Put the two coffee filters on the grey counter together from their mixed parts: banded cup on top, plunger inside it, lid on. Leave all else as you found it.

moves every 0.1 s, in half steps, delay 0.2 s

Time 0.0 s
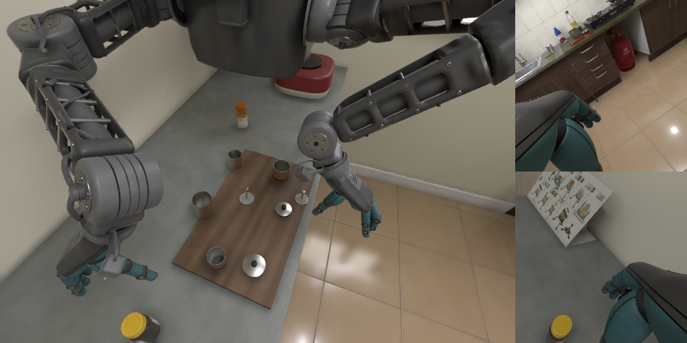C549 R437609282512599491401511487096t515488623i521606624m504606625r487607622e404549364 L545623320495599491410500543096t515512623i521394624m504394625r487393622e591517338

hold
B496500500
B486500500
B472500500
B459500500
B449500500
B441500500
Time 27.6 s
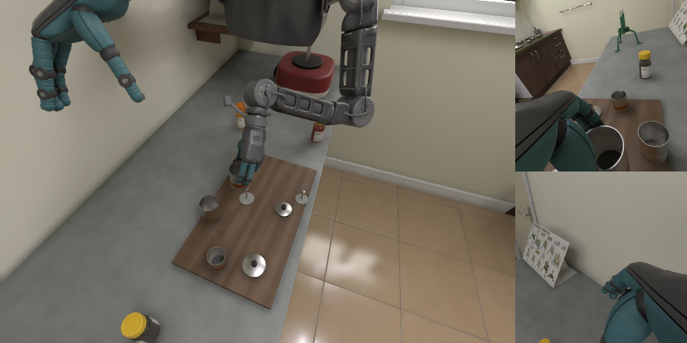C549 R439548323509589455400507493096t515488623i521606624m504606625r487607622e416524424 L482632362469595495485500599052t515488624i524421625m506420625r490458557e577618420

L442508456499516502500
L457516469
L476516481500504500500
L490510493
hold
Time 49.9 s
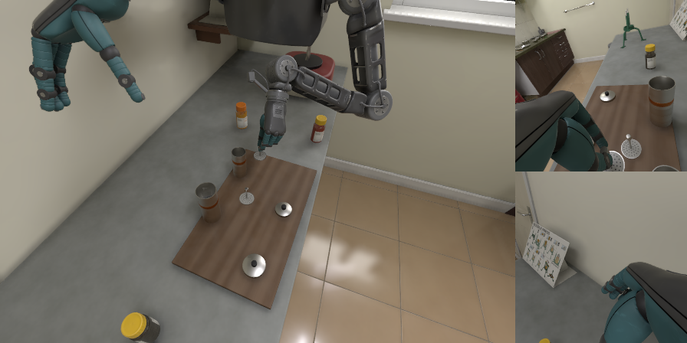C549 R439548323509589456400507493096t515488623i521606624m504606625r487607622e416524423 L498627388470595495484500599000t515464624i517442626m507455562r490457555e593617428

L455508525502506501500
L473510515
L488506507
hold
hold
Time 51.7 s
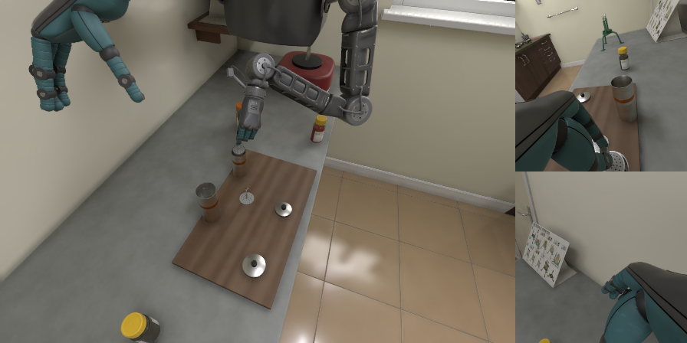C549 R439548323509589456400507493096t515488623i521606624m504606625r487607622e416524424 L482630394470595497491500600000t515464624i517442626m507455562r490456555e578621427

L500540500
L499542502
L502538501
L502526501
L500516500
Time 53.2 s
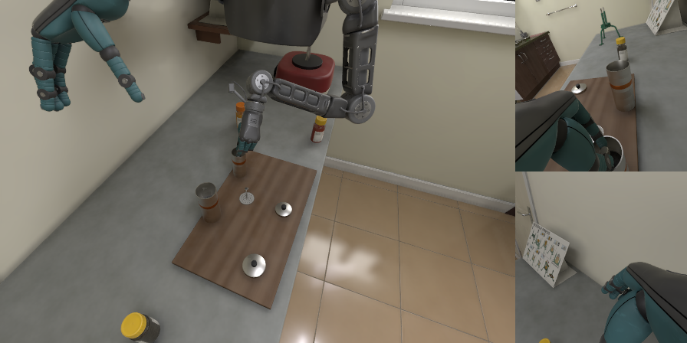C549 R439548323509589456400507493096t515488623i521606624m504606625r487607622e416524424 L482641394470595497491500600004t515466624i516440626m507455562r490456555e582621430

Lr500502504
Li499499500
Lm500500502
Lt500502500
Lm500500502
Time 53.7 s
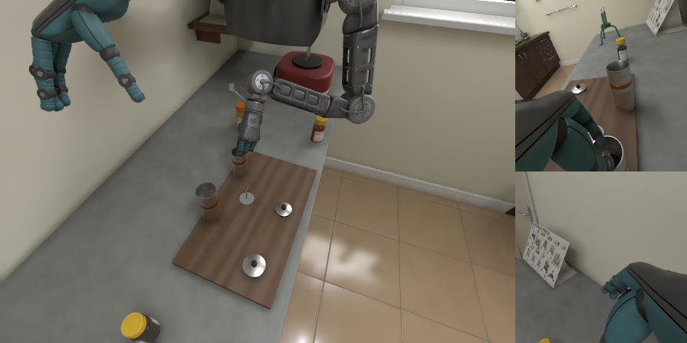C549 R439548323509589456400507493096t515488623i521606624m504606625r487607622e416524424 L482641394470595497491500600006t516468624i516438625m507455564r490458559e582621430

hold
Lt500502501m500501501
L500498500t499507501i499493500m500500502r500500502
L500480500t499508501i499492500m500499503r500501504
L501462496t499509501i499491501m500499504r500501505
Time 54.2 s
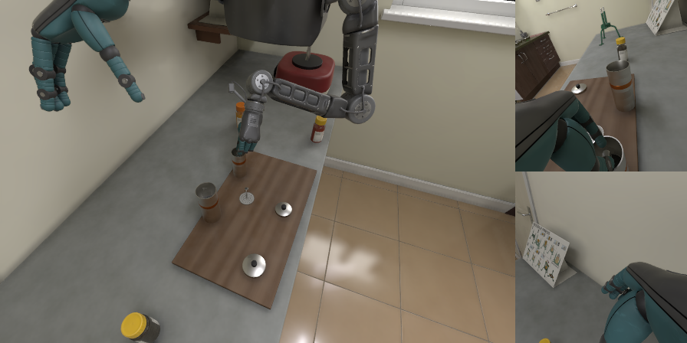C549 R439548323509589456400507493096t515488623i521606624m504606625r487607622e416524424 L482641394470595497491500600006t516468624i516438625m507456566r490458559e582621430

L506460485t499505500i499496500m500500502r500501504e495494480
L515472469t500499500i500501500m499500502
L526492447i500503500m499500502r500500502
L532510430499500502500r500500501
L535526421501500504500m500500502
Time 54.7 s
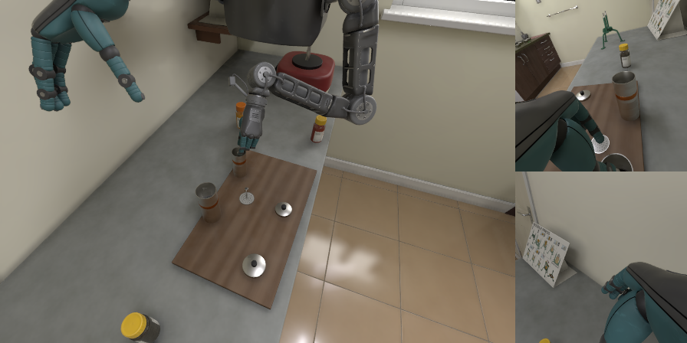C549 R439548323509589455400507493096t515488623i521606624m504606625r487607622e416524424 L484634390470595497491500600017t515475625i515431625m506455570r490460565e581620427

L533534420500502506500
L529538429
L520538443m500501501
L509536461e513492491
L503532476m500501501
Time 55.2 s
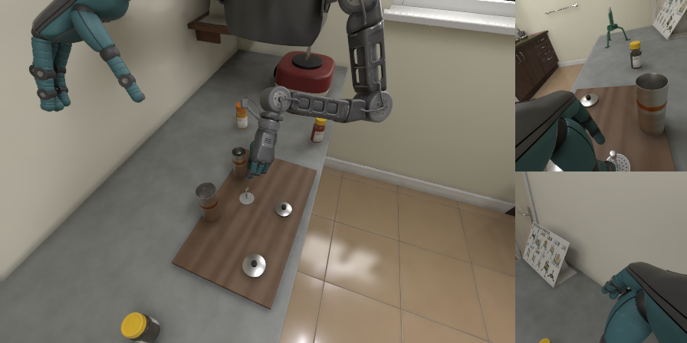C549 R439548323509589455400507493096t515488623i521606624m504606625r487607622e416524424 L492641370467594498492500600015t515474625i515433626m506455572r490460566e591616423

L501520488m500500501
Lm500500501
L500500500499500502500
hold
hold
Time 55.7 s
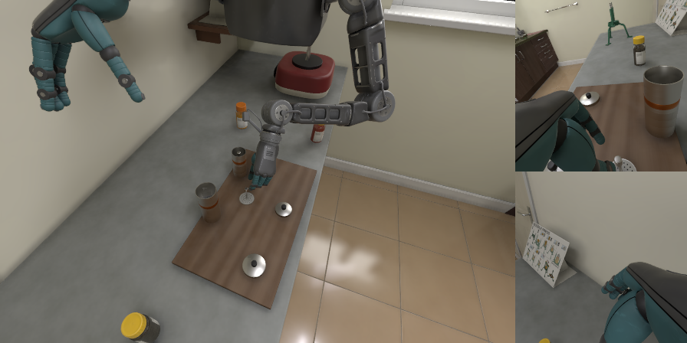C549 R439548323509589456400507493096t515488623i521606624m504606625r487607622e416524424 L493647366467594497492500600014t515474625i515433626m506456574r490460566e593615422

L492520500
L484540499500498500500
L483544501
L487534501
L494520500
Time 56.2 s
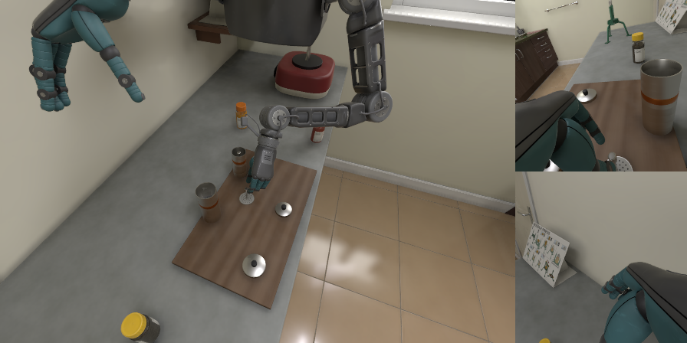C549 R439548323509589456400507493096t515488623i521606624m504606625r487607622e416524423 L491652366466594497491500600014t515474625i515433626m506456574r490460566e591616423

hold
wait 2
Lt500493500i500506500
hold
Lt500493500i500506500
Lt500494500i501506500
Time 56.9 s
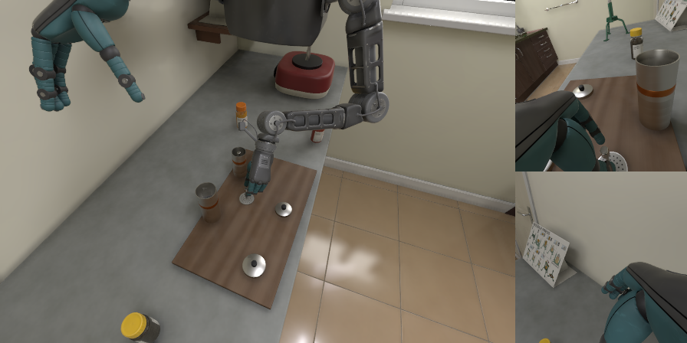C549 R439548323509589456400507493096t515488623i521606624m504606625r487607622e416524424 L489656366466594497491500600013t515473625i515434626m506456574r490460566e589617425

Lt500494500i501506500
Lt500494500i501506500
Lt500496498i500504498
Lt501492497i501508497m500500498r500500498
Lt501490496i502510496m500500497r500500497
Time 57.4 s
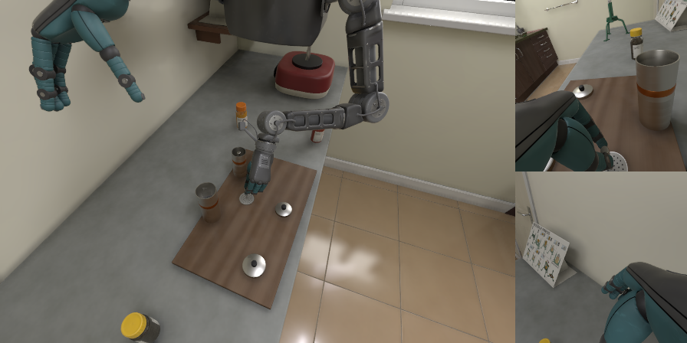C549 R439548323509589456400507493096t515488623i521606624m504606625r487607622e416524424 L489655366466594497491500600001t515465626i516441627m506456574r490460566e590617425

hold
L500488500t501490497m500500497r500500497
L500466500m500500497r500500497
L497440497500502500500e498492479
L493420494m500500497r500500497e494488469
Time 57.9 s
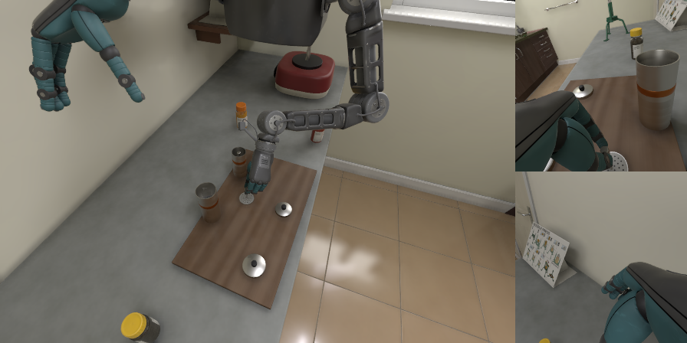C549 R439548323509589456400507493096t515488623i521606624m504606625r487607622e416524423 L489655366466594497491500600000t515464625i516442626m506456571r490460563e590617424

L488408490500504500500
L483402487500506500500m500500497r500499497
L472404482501506498500
L462410474501506498500m500500497r500499498
L448422464500506500500e434482446
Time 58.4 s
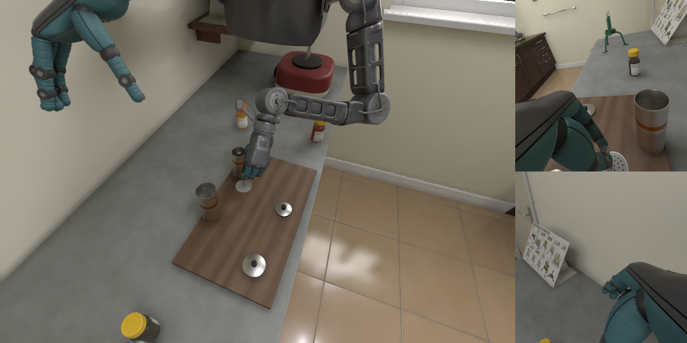C549 R439548323509589456400507493096t515488623i521606624m504606625r487607622e416524423 L487634364466594498494500600000t515464625i516442626m506456567r490459558e586614417

L440438456500504500500e430476447
L436460455500504500500t502490497m500499498r500499499
L437484459500504500500
L449506467
L467520478
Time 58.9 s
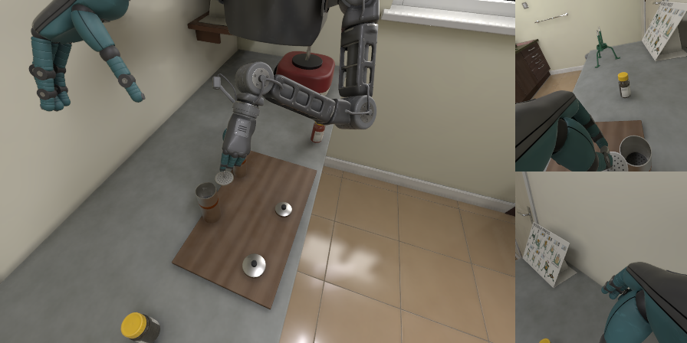C549 R439548323509589455400507493096t515488623i521606624m504606625r487607622e416524423 L473615355466594500499500600000t515464625i516442626m506456564r490458556e569609404

L483522487
hold
L498504499
hold
hold
